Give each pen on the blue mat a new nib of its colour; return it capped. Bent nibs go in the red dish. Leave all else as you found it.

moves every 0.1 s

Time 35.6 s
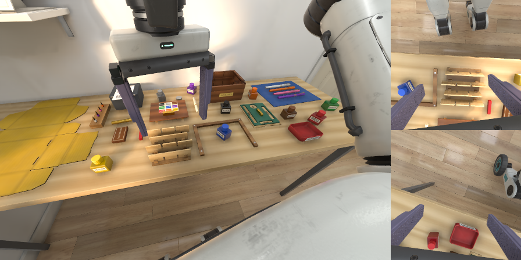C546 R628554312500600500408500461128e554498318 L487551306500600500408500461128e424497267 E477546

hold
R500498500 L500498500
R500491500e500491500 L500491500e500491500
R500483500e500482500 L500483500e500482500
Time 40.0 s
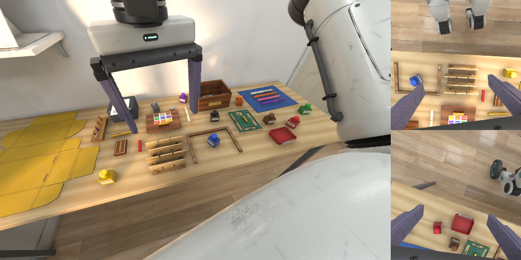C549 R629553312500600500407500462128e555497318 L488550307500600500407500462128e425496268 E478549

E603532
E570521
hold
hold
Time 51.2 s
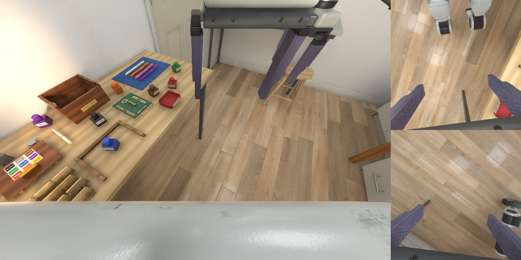C556 R578568364500600500500500400128e598517294 L517548307500600500400500500128e444494295 E500556

B500500442
B500500447
R499500501 B500500453
L499500501 B500500459
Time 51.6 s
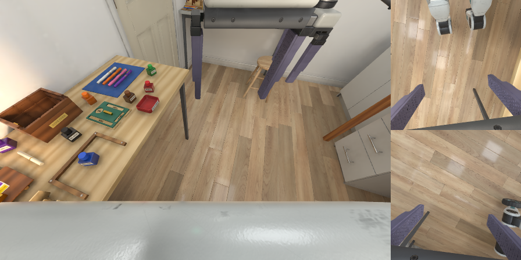C556 R578568364500600500500500400128e598517294 L517548307500600500400500500128e444494295 E500556

B500500466
B500500472
B500500479
R499500500 B500500485
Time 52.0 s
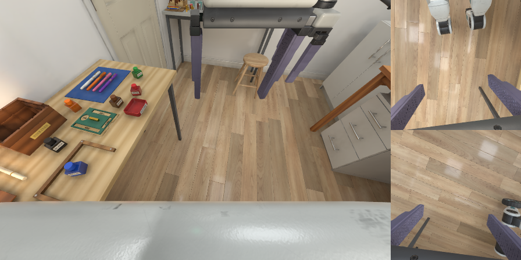C556 R578568365500600500500500400128e598517294 L517548307500600500400500500128e444494296 E500556

L499500500 B500500492
hold
hold
hold
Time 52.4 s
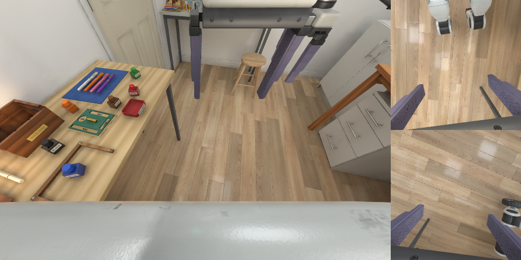C556 R578568365500600500500500400128e598517294 L517548307500600500400500500128e444494296 E500556

hold
R500500500
B507500500
B518500499
B531500499
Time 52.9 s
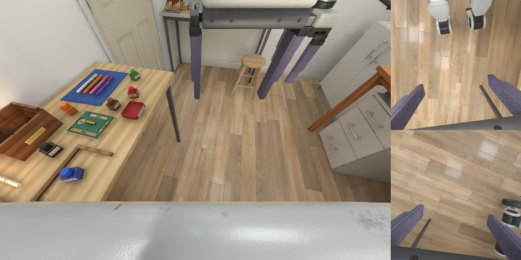C555 R577567365500600501500501400128e598517295 L517548307500600500400500500128e444494296 E500556

B542500499
B551500499
B558500498
B562500498
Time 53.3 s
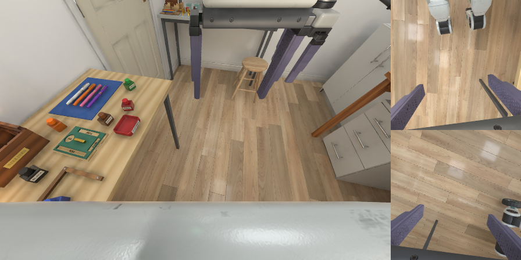C556 R578568365500600500500500400128e598517291 L517548307500600500400500500128e444494292 E500556

B563500498
B562500498
B558500498
B552500498
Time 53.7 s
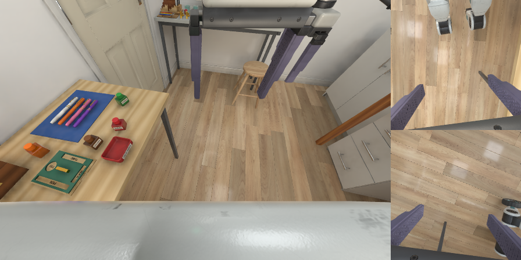C556 R577568364500600500500500400128e598517294 L517548307500600500400500500128e444494295 E500556

B543500499
B532500499
B520500499
hold
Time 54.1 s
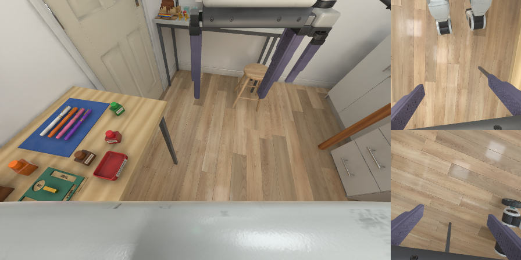C556 R577568364500600500500500400128e598517293 L517548307500600500400500500128e444494295 E500556

hold
hold
hold
hold
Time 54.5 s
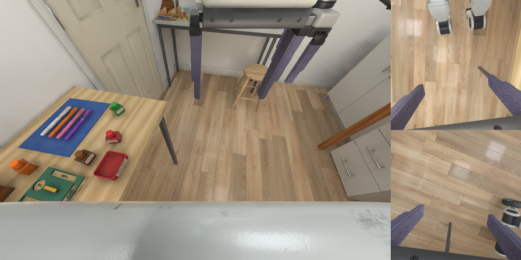C556 R577568365500600500500500400128e598517294 L517548307500600500400500500128e444494295 E500556

hold
hold
hold
B500500504
B501500511
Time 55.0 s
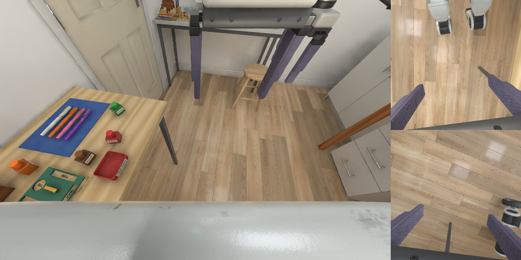C556 R577568365500600500500500400128e598517294 L517548307500600500400500500128e444494296 E500556

B502500518
B503500526
R499500501 B504500533
L499500500 B505500540
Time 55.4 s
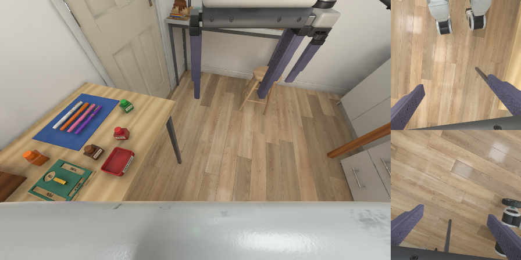C556 R577568365500600500500500400128e597517294 L517548307500600500400500500128e444494296 E500556

B506500546
R499500500 B507500553
B507501559
B507501564
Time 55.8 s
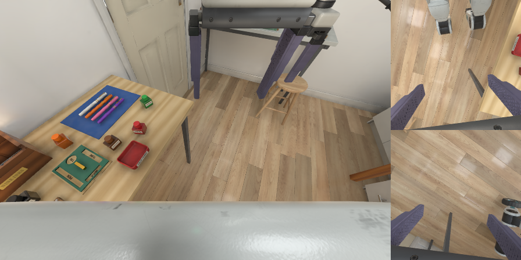C556 R577568365500600500500500400128e597517294 L517548307500600500400500500128e444494296 E500556

R499500500 L499500500 B508501568
B509500572
B509500575
B509501578
